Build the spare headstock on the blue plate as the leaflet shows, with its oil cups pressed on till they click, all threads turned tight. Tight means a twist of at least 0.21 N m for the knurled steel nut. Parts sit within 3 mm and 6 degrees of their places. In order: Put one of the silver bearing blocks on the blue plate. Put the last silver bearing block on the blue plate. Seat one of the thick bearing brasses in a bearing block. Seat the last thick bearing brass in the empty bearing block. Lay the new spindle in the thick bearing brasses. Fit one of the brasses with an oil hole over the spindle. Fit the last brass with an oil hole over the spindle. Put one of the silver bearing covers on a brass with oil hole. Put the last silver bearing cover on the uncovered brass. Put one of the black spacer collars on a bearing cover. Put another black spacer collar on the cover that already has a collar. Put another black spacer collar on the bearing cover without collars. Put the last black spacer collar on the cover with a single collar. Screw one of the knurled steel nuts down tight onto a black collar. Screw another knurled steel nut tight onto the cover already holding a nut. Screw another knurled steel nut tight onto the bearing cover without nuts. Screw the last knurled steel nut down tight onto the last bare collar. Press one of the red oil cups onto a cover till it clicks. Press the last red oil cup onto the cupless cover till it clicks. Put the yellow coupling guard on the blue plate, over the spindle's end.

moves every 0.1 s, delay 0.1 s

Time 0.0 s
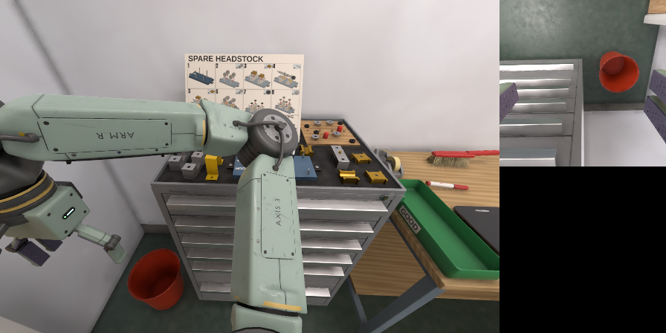C537 R428582294500600500400500507120e507545330

hold
R500497500
R500490500e500491500
R500484500e500483500
R500482500e500480500
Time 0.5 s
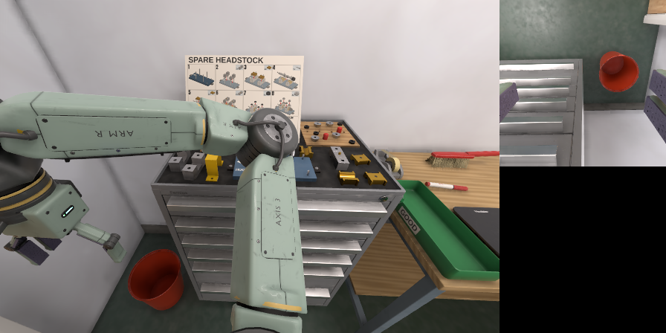C537 R428581294500600500400500507120e507546330

R500487500e500485500
hold
R500499500
hold
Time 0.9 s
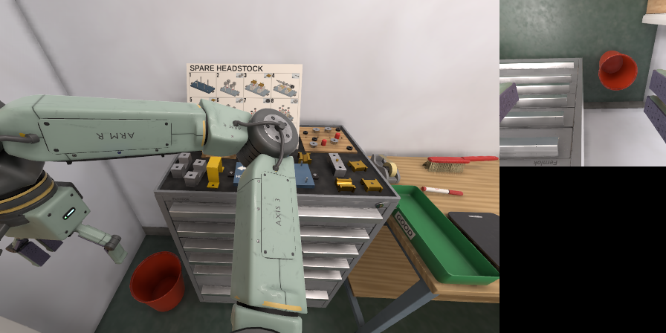C537 R428582294500600500400500507120e507545330

hold
hold
R500493500
R500486501500502500500
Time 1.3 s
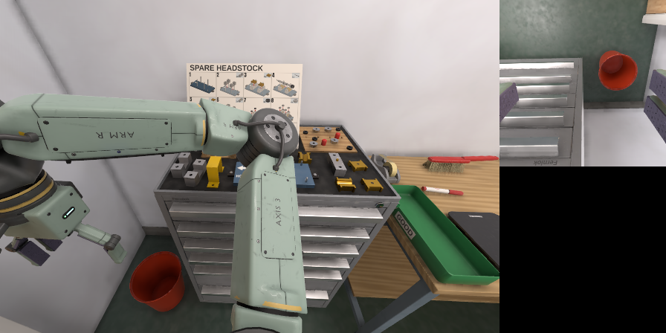C537 R428582294500600500400500507120e507545330

R499476503500509500500
R498469506500517500500
R496471509500524500500
R496479511500529500500
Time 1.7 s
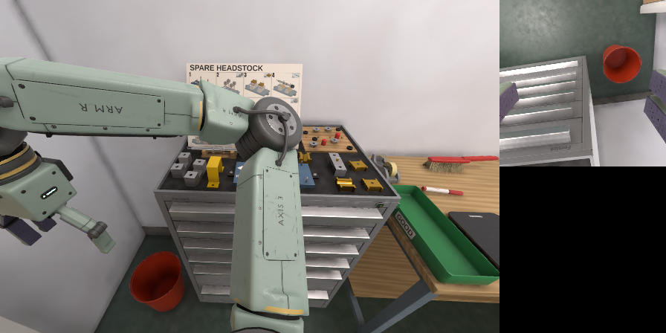C537 R427571296500600500403500524120e508539327

R496487513500531500500e499492496
R496491513500532500500e498496498
R495495512500532500500e497499500
R496496512500532500500e498499499
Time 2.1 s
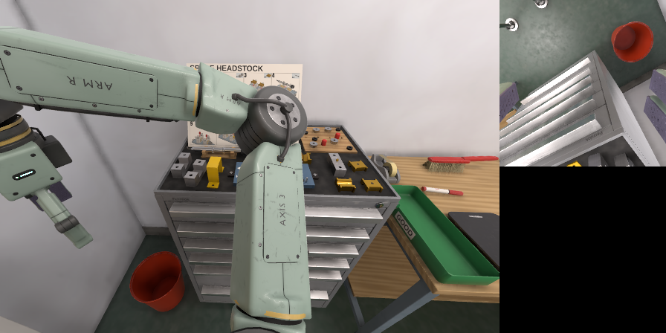C537 R426565301500600500424500565120e508534324

R496497512500532500500e499497498
R496497513500532500500e497500500
R496496512501531500500e498498499
R495497512501531500500e497499500
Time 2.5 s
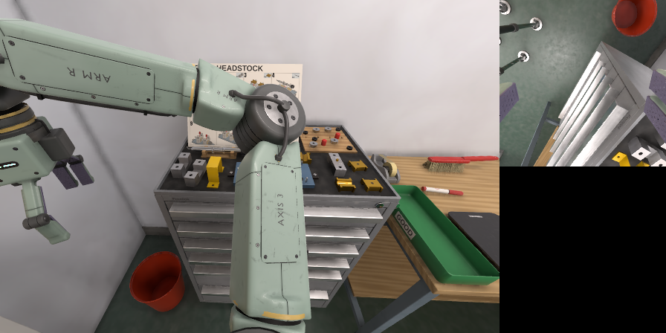C537 R424564306500600499463501593120e507534324

R496497511500528500500e496502502
R497497509500524500500e498500500
R498499506500517500500
R498499503500510500500
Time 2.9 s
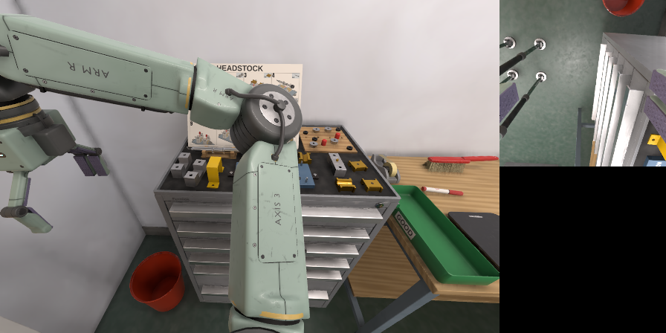C537 R422563311500600500501500600120e506534324

hold
hold
R500500500
hold
hold
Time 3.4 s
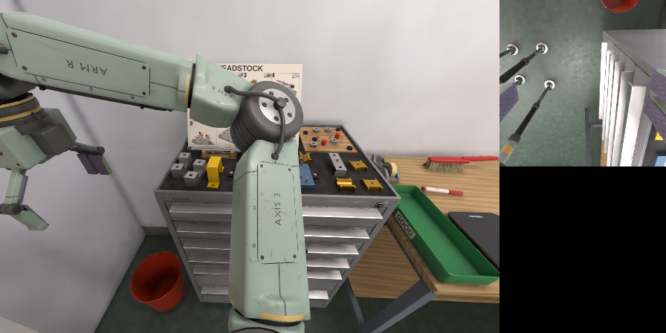C537 R422563311500600499507500600120e506532323

B505496500
B513489501
B522481502
B530474503
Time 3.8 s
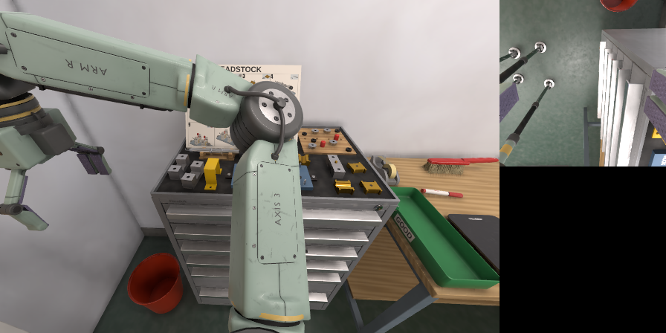C537 R422563311500600500506500600120e505532322

B537468504
B541464504
B544461504
B545461504
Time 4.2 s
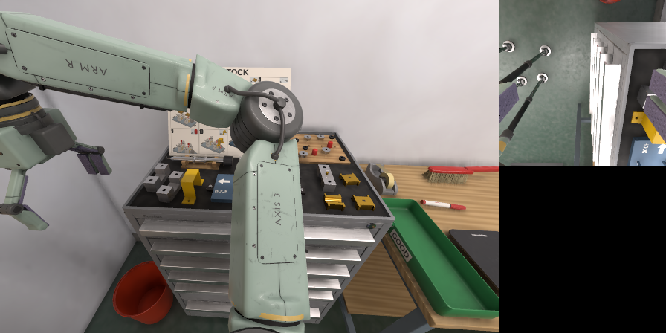C537 R422563311500600500506500600120e504532321

B544462505
B540465504
B534470503
B528476503
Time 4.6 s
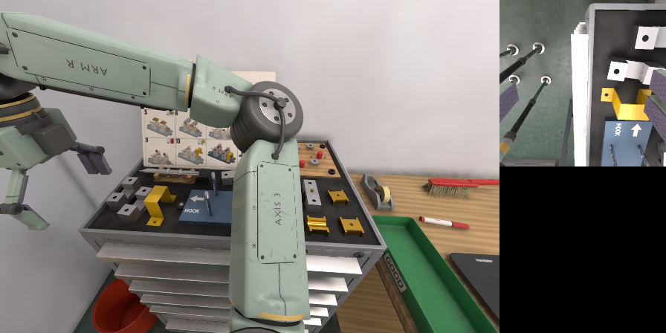C537 R422563311500600499506501600120e504532321

B520483502
B511490501
hold
hold
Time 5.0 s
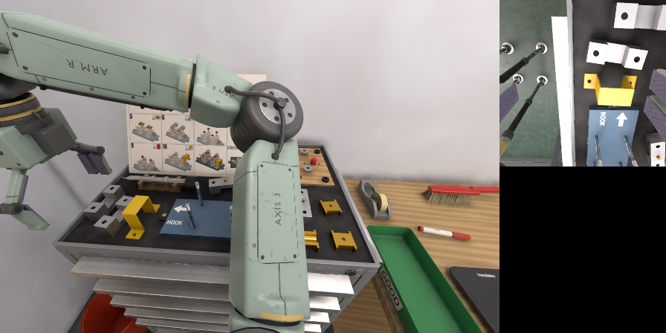C537 R422562311500600499506501600120e506532323

hold
hold
hold
R500503503500501500484
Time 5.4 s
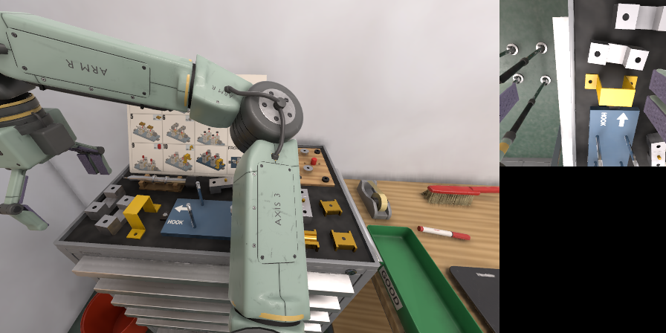C537 R422563311500600499506501600120e506532323

R500508506500502500500
R501516513500504500500
R502522518500506500500
R502527522500507500500
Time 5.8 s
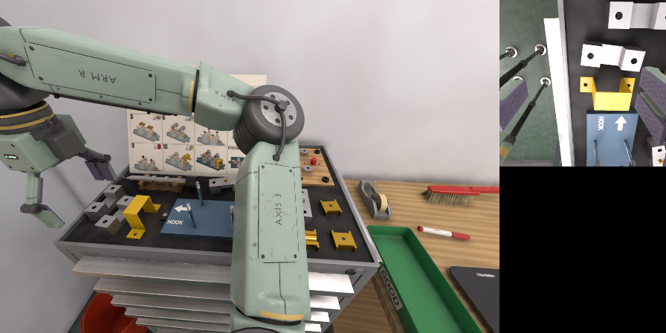C537 R422567315500600500511500599104e507534324

R502527522500507500500
R502523518500505500500
R501517512500503500500
R500511506501502500500
